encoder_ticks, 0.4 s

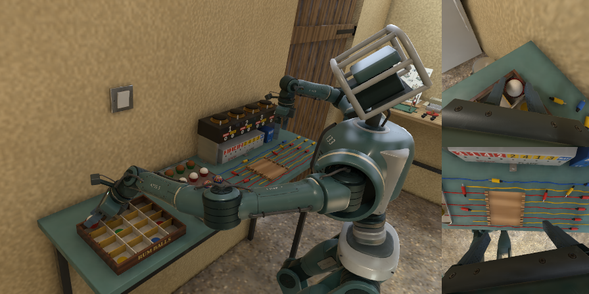R joints 96 72 -80 123 -80 103 -128, 357 -302 177, 0 -1 -100, 0 -100 1, 110. L joints 86 46 -99 62 58 -49 -121, 691 435 61, 60 28 -75, 43 -90 1, 40. Torso joints 377. Base. Camera 51 992 731, 36 -82 -45, -89 -45 10
3140,2870,1142,3446,1142,3219,590,110,3022,2573,916,2758,2709,1489,667,40,377,0,0,2048

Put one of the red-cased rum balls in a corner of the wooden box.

3140,2871,1142,3447,1142,3219,590,110,2999,2566,915,2743,2698,1511,678,39,377,0,0,2048
